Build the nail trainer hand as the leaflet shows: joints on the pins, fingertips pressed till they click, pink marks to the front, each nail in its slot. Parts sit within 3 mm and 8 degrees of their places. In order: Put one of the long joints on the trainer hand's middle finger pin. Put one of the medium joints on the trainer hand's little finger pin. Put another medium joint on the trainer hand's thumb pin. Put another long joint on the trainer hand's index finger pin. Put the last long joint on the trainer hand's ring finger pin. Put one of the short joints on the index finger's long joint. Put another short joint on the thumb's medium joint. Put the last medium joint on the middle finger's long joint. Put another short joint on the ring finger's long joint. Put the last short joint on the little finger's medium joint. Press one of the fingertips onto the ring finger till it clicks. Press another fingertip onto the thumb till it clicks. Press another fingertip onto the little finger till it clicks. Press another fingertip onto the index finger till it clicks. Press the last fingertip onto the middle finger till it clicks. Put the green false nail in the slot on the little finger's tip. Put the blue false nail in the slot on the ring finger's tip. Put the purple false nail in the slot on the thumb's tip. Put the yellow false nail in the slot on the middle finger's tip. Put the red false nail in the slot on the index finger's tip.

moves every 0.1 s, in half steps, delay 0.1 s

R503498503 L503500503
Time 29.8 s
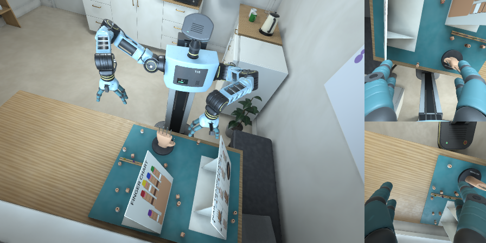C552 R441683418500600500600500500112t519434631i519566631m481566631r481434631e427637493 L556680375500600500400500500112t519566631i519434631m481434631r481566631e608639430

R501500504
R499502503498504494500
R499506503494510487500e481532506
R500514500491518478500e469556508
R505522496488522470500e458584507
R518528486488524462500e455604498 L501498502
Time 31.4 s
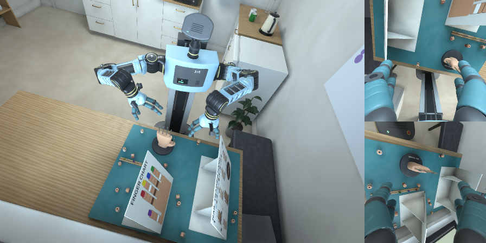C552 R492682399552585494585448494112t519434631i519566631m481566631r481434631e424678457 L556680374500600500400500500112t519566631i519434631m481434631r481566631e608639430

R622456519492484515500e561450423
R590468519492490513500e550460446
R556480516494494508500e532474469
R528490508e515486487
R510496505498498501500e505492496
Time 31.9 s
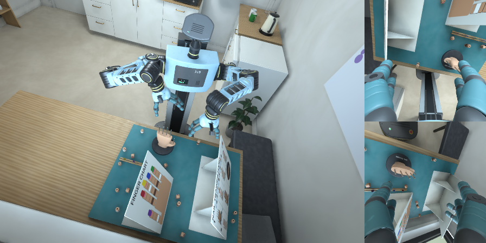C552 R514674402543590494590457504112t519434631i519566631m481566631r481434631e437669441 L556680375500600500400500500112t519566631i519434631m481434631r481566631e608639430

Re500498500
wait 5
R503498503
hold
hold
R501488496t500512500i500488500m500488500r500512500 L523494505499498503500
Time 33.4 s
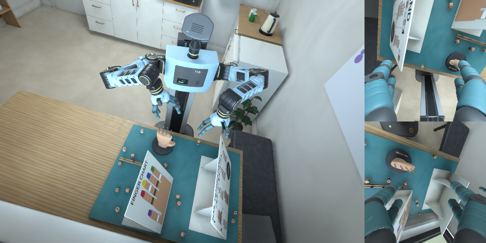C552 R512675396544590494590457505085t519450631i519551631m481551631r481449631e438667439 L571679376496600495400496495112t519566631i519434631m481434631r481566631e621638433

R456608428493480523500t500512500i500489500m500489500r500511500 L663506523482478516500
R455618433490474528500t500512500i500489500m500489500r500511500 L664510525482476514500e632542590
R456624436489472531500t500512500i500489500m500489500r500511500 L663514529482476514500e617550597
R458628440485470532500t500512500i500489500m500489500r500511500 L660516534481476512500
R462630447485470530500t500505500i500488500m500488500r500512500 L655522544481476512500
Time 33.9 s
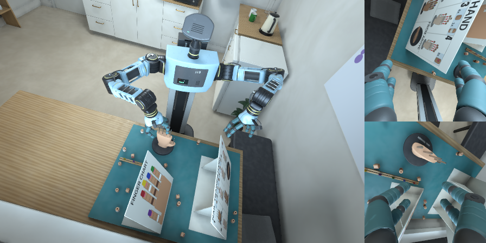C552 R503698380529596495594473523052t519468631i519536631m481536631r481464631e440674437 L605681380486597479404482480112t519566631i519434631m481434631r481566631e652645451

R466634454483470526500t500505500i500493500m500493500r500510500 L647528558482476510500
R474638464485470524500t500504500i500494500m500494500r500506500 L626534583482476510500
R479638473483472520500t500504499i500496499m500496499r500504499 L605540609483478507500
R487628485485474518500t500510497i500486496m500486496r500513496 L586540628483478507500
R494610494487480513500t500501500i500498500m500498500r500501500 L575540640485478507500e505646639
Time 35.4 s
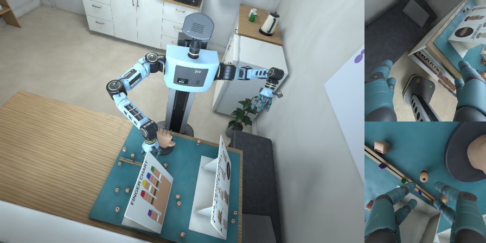C552 R496742371509599485585500553032t519476631i519524631m481524631r481476631e442688437 L660701443486585449418461458112t519566631i519434631m481434631r481566631e652702528

hold
hold
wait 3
R496498501 L497498503
L497498505
hold
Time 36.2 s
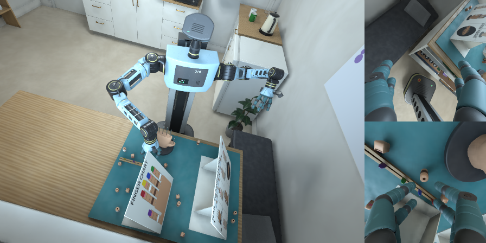C552 R496742370509599485585500553032t519476631i519524631m481524631r481476631e442688437 L660701445486585450418462457112t519566631i519434631m481434631r481566631e651702529

R498500501
R498500501
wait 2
R501518502
R500536500
R500548500
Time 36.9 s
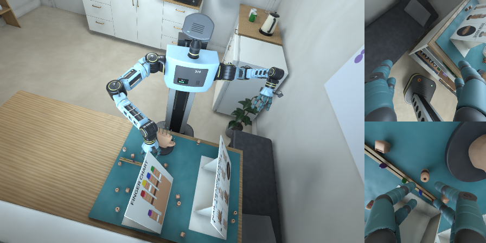C552 R496743370509599485585500553032t519476631i519524631m481524631r481476631e442688437 L660701445486585450418462457112t519566631i519434631m481434631r481566631e650702530

R500546500
R501530502
R499514503
hold
R499500503
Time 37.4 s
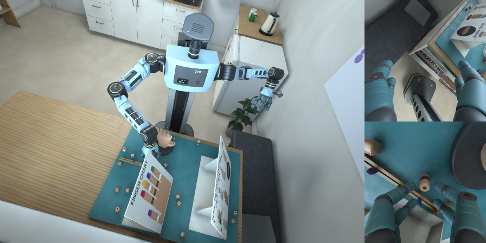C552 R496751370509599486585500553032t519476631i519524631m481524631r481476631e443691438 L660701445486585450418462457112t519566631i519434631m481434631r481566631e651702530

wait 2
Rt500512500i500488500m500488500r500512500
Rt500503500i500495499m500495499r500505499
Rt500503500i500495500m500495500r500504500
Rt500505500i500494500m500494500r500505500
Rt500505500i500495500m500495500r500504500
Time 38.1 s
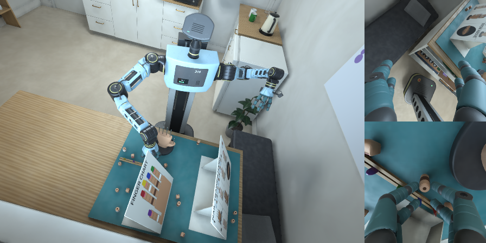C552 R496751370509599485585500553020t519481631i519518631m481518631r481482631e443691438 L660701445486585450418462457112t519566631i519434631m481434631r481566631e650702530

Rt500505500i500495500m500495500r500505500
Rt500502499i500496498m500497499r500502499
Rt500505497i500491496m500494497r500506497
Rt500508496i500487494m500490495r500509495
Ri500488495r500508496
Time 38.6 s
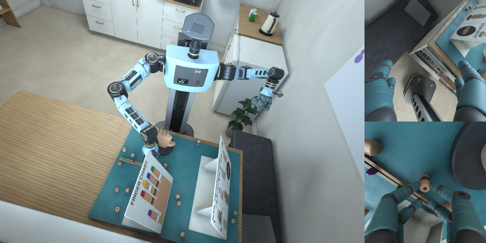C552 R496751370509599485585500553014t519484631i519515631m481511631r481487630e443691438 L660701445486585450418462457112t519566631i519434631m481434631r481566631e651702530

R499488503r500506498
R499468503m500497499
R499438503t500507498
R499406503
R502380506500494500500
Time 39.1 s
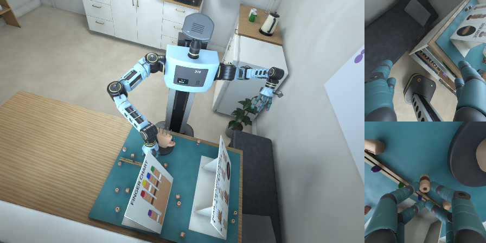C552 R496747370509598485585500553013t519485630i519514631m481506628r481493628e442690438 L660701445486585450418462457112t519566631i519434631m481434631r481566631e650702530

R504362511502486499500
R506354519502478499500
R509350527502472499500
R512360538503470501500
R520378548503472501500
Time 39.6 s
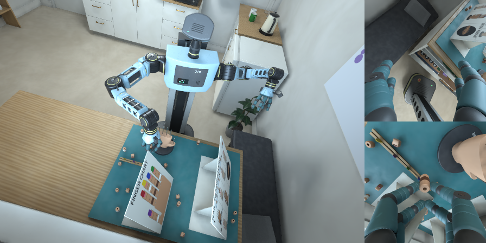C552 R497719373511598486579500561013t519485631i519514631m481506628r481493628e441680436 L660701445486585450418462457112t519566631i519434631m481434631r481566631e650702530

R539402561503472501500e505458496
R562424575500472500500
R577444582500472500500
R580462579500476500500
R572476565501482497500
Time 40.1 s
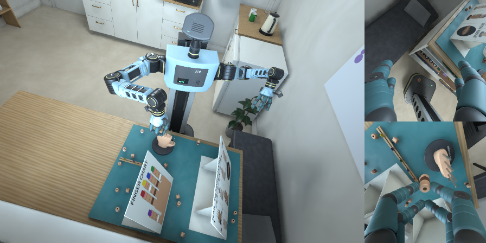C552 R507698385513599488565501576013t519485631i519514631m481506628r481493628e443672435 L660701445486585450418462457112t519566631i519434631m481434631r481566631e650702530

R556488549501486497500
R536496533
R516498518
hold
hold
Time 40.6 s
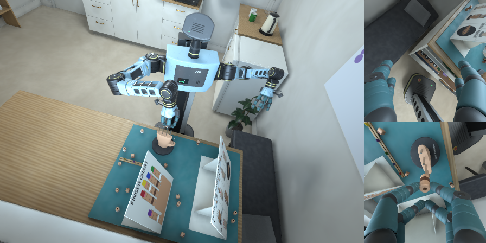C552 R518695395514598490557500582013t519485631i519514631m481506628r481493628e447671432 L660701445486585450418462457112t519566631i519434631m481434631r481566631e650702530

hold
R501508502502500499500
R503516501504500501500
R503522501
R501524502
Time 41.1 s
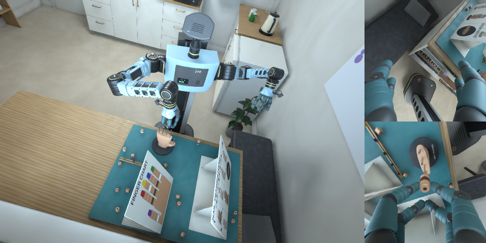C552 R518697395514599492557499582013t519485631i519514631m481506628r481493628e447671432 L660701445486585450418462457112t519566631i519434631m481434631r481566631e650702530

R499532503
R497542503
R497554503
R499562503
R499566503
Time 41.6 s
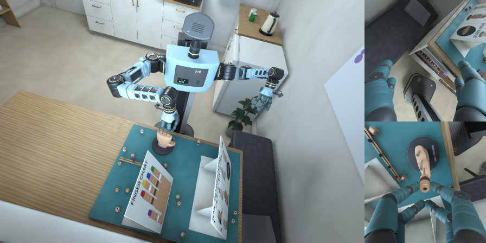C552 R518706395514599492557498582013t519485631i519514631m481506628r481493628e446675433 L660701445486585450418462457112t519566631i519434631m481434631r481566631e650702530

R499566503
R499558503
R499544503
R499526503
hold
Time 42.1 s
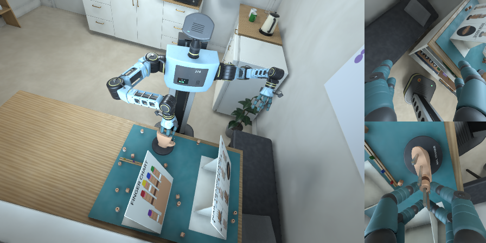C552 R519718395514599492557498582013t519485631i519514631m481506628r481493628e445680434 L660701445486585450418462457112t519566631i519434631m481434631r481566631e650702530

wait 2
Rt500506498i500491497m500497499r500502499
Rt500502500i500497499m500499500r500501500
Rt500499500i500501500m500501500r500499500
Rt500497500i500503500m500503500r500497500
Rt500495500i500505500m500505500r500495500
Rt500490500i500510500m500513502r500488502
Rt500494500i500508500m500514502r500488502
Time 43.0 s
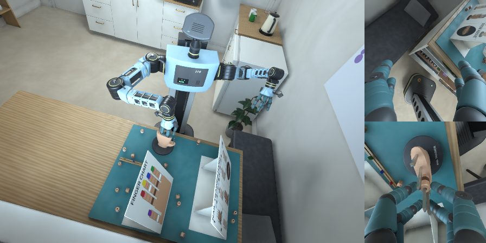C552 R519719395514599492557498582021t519481631i519518631m481510628r481489628e444681434 L660701445486585450418462457112t519566631i519434631m481434631r481566631e650702530

Ri500505500r500489502
Rm500507501
Rm500504501r500496501
R498494501
R499474503
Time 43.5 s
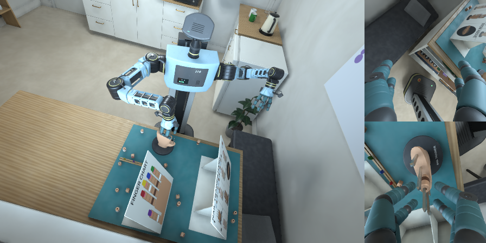C552 R519719395514599492557498582032t519476631i519524631m481523631r481477631e444681434 L660701445486585450418462457112t519566631i519434631m481434631r481566631e650702530

R497450503
R489424510499496498500r500499500
R473410515499492498500
R446426528497482497500
R417454542496470495500
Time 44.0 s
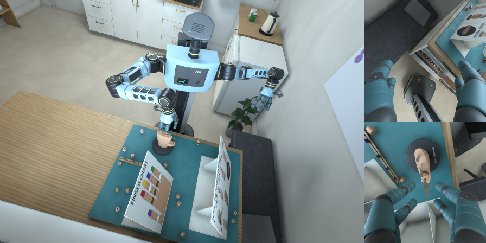C552 R516706396515598492555498584032t519476631i519524631m481524631r481476631e444677434 L661701445486585450418462457112t519566631i519434631m481434631r481566631e650702530

R386496556496454495500
R367530564496444495500
R367564570500436500500
R379588575501432508500
R406614574502430518500
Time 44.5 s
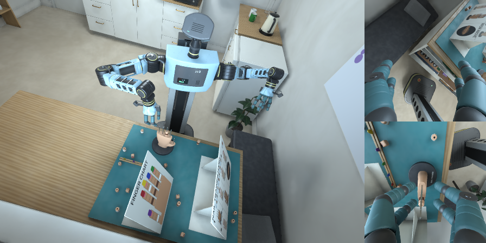C552 R493709408521598495522500597032t519476631i519524631m481524631r481476631e426677454 L660701445486585450418462457112t519566631i519434631m481434631r481566631e650702530

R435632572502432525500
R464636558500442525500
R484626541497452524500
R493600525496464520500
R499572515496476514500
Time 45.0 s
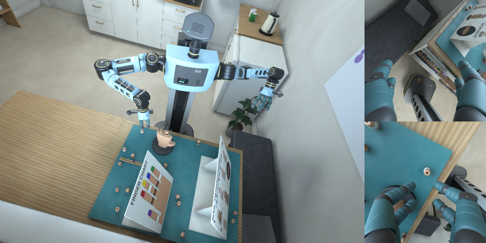C552 R481736420505600501479500598032t519476631i519524631m481524631r481476631e420681469 L660701445486585450418462457112t519566631i519434631m481434631r481566631e650702530

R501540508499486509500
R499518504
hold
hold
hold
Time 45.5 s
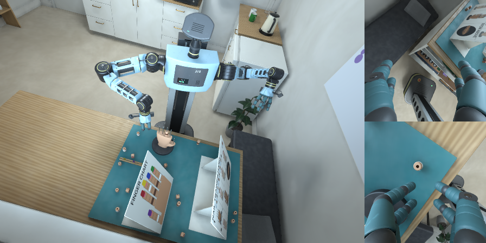C552 R481743421500600500470500595032t519476631i519524631m481524631r481476631e420684467 L660701445486585450418462457112t519566631i519434631m481434631r481566631e650702530

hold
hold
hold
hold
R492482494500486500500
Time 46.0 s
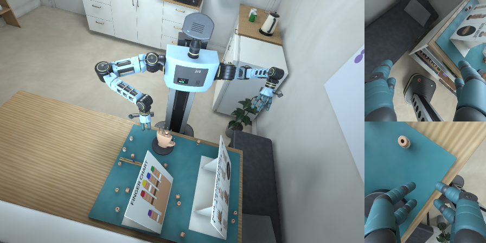C552 R481743421500600500470500596032t519476631i519524631m481524631r481476631e420684467 L660701445486585450418462457112t519566631i519434631m481434631r481566631e650702530

R482466485500468500500
R464458466500440500500
R448466450499418498500
R442492443500408500500
R442516445498412501500
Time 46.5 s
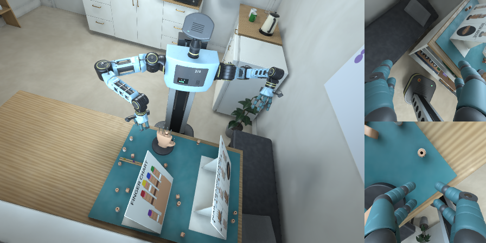C552 R475737415500600501439500579032t519476631i519524631m481524631r481476631e420682468 L660701445486585450418462457112t519566631i519434631m481434631r481566631e650702530

R455532458498430501500
R467536471498452501500
R482526485498474501500
R492514494498488501500
R498504501
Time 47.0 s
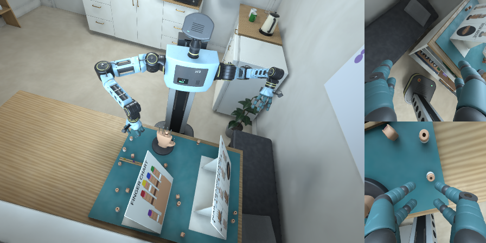C552 R467743407500600500412500548032t519476631i519524631m481524631r481476631e420683468 L660701445486585450418462457112t519566631i519434631m481434631r481566631e650702530

hold
hold
hold
R492512507
R485526511
R483540512
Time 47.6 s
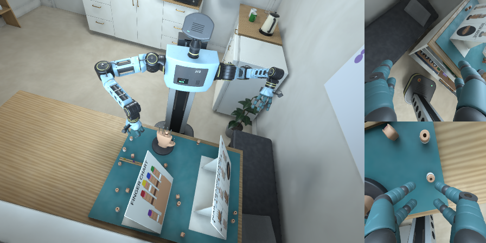C552 R467743408500600500412500547032t519476631i519524631m481524631r481476631e420683468 L660701445486585450418462457112t519566631i519434631m481434631r481566631e650702530

R487548511
R494546506
R497540503
R501524502
hold
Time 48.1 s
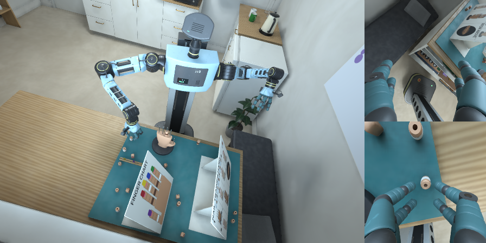C552 R464753409500600500412500547032t519476631i519524631m481524631r481476631e420684470 L660701445486585450418462457112t519566631i519434631m481434631r481566631e650702530

hold
R499500503
hold
hold
Rt500512500i500488500m500488500r500511500
hold
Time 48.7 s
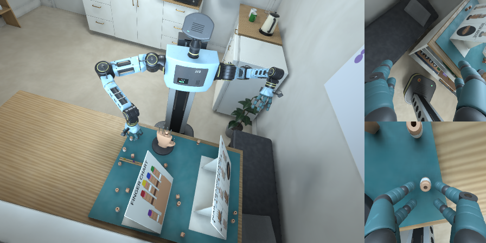C552 R464754409500600500412500547032t519476631i519524631m481523631r481476631e420684470 L660701445486585450418462457112t519566631i519434631m481434631r481566631e650702530

Rt500506500i500494500m500495500r500506500
Rt500503499i500493498m500493498r500507498
Rt500506497i500489495m500491496r500509496
Rt500507497i500488495m500490496r500510496
R501486502t500508497i500488496m500491497r500508497
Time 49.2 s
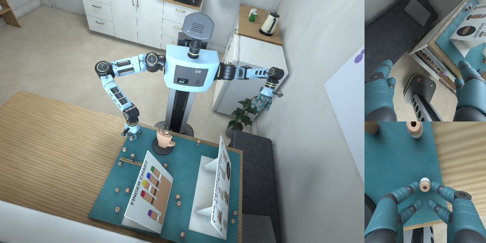C552 R464754409500600500412500547014t519485631i519515631m481510629r481490629e420684470 L660701445486585450418462457112t519566631i519434631m481434631r481566631e650702530

R501464502500496500500i500489496m500495498
R497428505496482499500
R497394509489458499500
R503368516485432499500
R515354520482412497500
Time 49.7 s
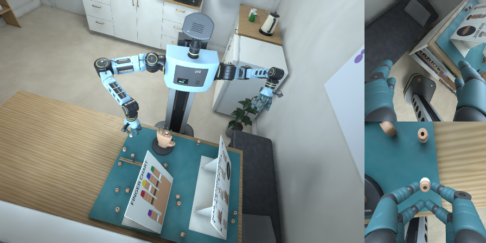C552 R464741410501600496406502534013t519485630i519515631m481506628r481493628e419681472 L660701445486585450418462457112t519566631i519434631m481434631r481566631e650702530

R538356515486398496500
R564368502492392496500e507486462
R592388487500390500500e526502405
R614406476506392506500e551504359
R624426468509402510500e573502342
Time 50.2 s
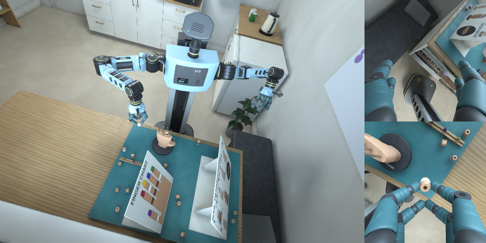C552 R476714411507599491408504462013t519486630i519515631m481506628r481493628e419676471 L660701445487585449418462457112t519566631i519434631m481434631r481566631e650702530

R622442469511414513500e584486351
R605460474506434513500e579470386 Le500502500
R580474482504452511500e561462423
R549486490500472506500e539466458
R524494496501486502500
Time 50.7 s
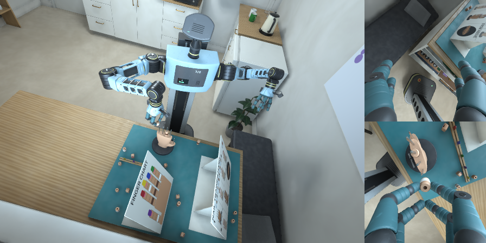C552 R498704405501600500439500421013t519486630i519515631m481506628r481493628e434673443 L661701445486585450418462457112t519566631i519434631m481434631r481566631e651702529

hold
hold
hold
hold
R499508504497500499500
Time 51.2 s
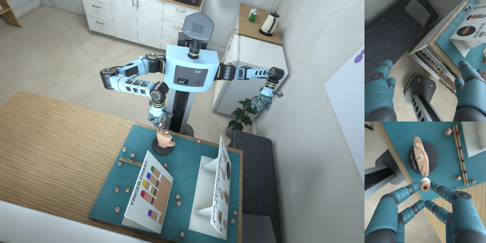C552 R500703404500600500442500418013t519486630i519515631m481506628r481493628e436670441 L660701445486585450418462457112t519566631i519434631m481434631r481566631e651702529

R497516505
R497522505
R499526503
R498536501
R498548501
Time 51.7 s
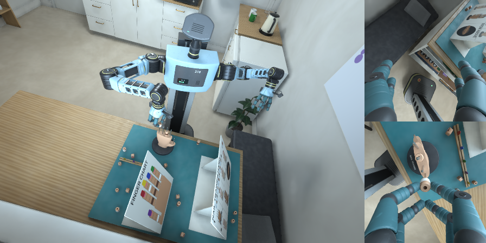C552 R500707404501600499442500418013t519486630i519515631m481506628r481493628e435672442 L660701445486585450418462457112t519566631i519434631m481434631r481566631e651702529

R499558503
R499562503
R499558503
R499546503
R499528503
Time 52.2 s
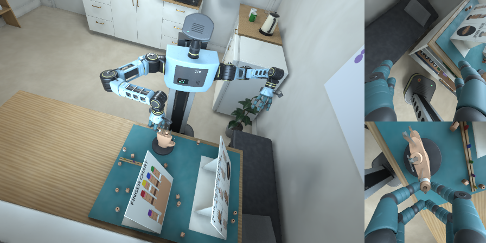C552 R500719404501600499442500418013t519485630i519515631m481506628r481493628e434676443 L660701445486585450418462457112t519566631i519434631m481434631r481566631e651702529

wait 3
Rt500505498i500491497m500498499r500502499
Rt500502500i500497499m500499500r500501500
Rt500499500i500501500m500501500r500499500
Rt500497500i500503500m500503500r500497500
Rt500495500i500505500m500505500r500495500
Rt500490500i500509500m500513502r500488502
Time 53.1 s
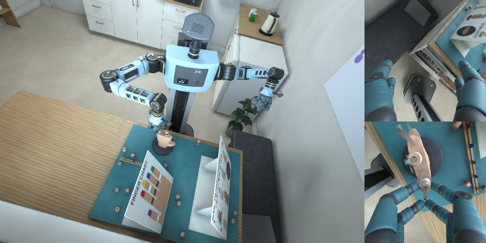C552 R500722404501600499442500418018t519483631i519517631m481508628r481491628e434678443 L660701445486585450418462457112t519566631i519434631m481434631r481566631e651702529

Rt500493500i500507500m500514502r500488502
Rt500496500i500504500m500512502r500489502
hold
Rm500504501r500496501
R499496503
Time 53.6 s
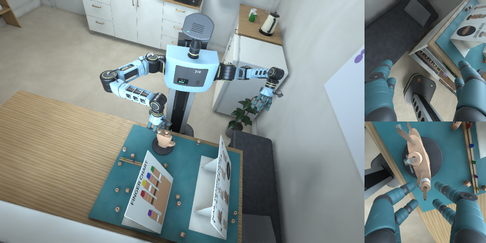C552 R500722404501600499442500418032t519476631i519524631m481522630r481478630e434678443 L660701445486585450418462457112t519566631i519434631m481434631r481566631e651702529

R499480503
R497462503
R488456508500506500500
R472462517503514501500
R445480531505534503500
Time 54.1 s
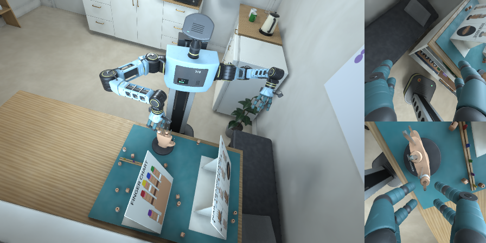C552 R499717405501600499441500419032t519476631i519524631m481523631r481477631e434676443 L660701445486585450418462457112t519566631i519434631m481434631r481566631e651702529

R418500539509554503500
R404530529511574503500
R402558509511588503500
R409578479506598506500
R416586456502602512500
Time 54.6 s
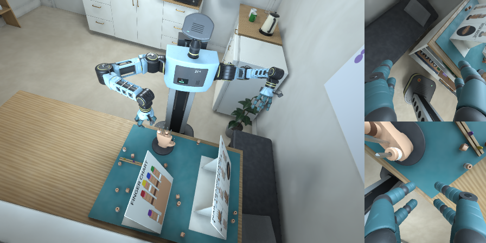C552 R482721410501600505411503454032t519476631i519524631m481523631r481477631e425676455 L660701445486585450418462457112t519566631i519434631m481434631r481566631e651702529

R419584438497604518500e499512503
R420578427493602523500
R422568427492590528500
R427556431494576527500
R442544445497556524500
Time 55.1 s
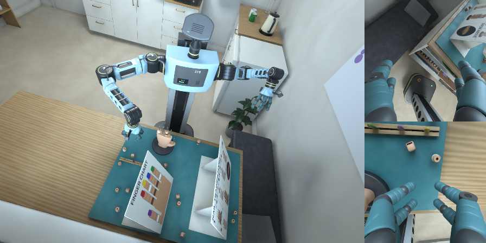C552 R465738396491599507404490525032t519476631i519524631m481523631r481477631e425680455 L660701445486585450418462457112t519566631i519434631m481434631r481566631e651702529

R460532460497540518500
R478518478
hold
R496502499
hold
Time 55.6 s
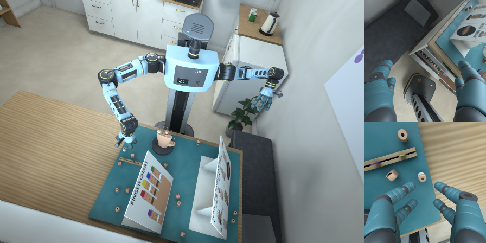C552 R458743389484598509413481546032t519476631i519524631m481523631r481477631e429682450 L660701445486585450418462457112t519566631i519434631m481434631r481566631e651702529

hold
hold
R501522502
R503546503501502502500
R501560504
R501558502
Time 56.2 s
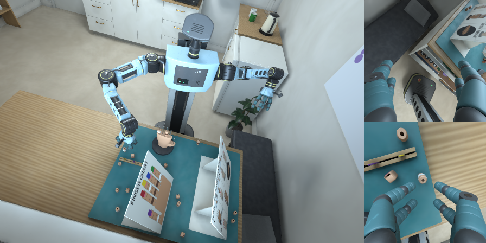C552 R458746389483598509413481546032t519476631i519524631m481523631r481477631e429683450 L660701445486585450418462457112t519566631i519434631m481434631r481566631e651702529

R501538502
hold
hold
hold
hold
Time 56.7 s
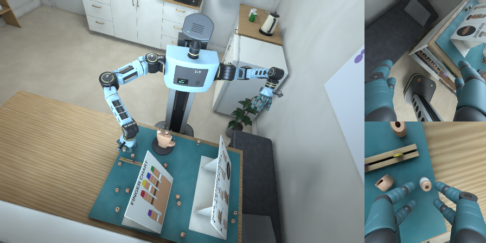C552 R458754389483598509414480547032t519476631i519524631m481523631r481477631e430685449 L660701445486585450418462457112t519566631i519434631m481434631r481566631e651702529

Rt500511500i500488500m500489500r500511500
hold
Rt500508500i500492500m500492500r500508500
Rt500503499i500494498m500494498r500505498
Rt500505498i500490496m500492497r500508497
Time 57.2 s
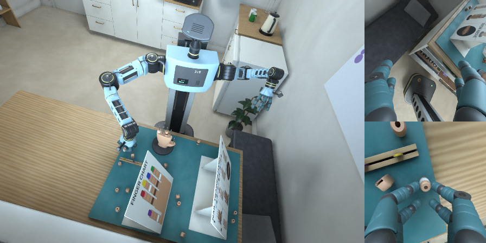C552 R458754389483598509414481547016t519484631i519516632m481514631r481486631e430685449 L660701445486585450418462457112t519566631i519434631m481434631r481566631e651702529

Rt500506497i500489495m500491496r500509496
R501490504t500508497i500489496m500492497r500508497
R502470508499498498500
R515442520
R531416538499500498500
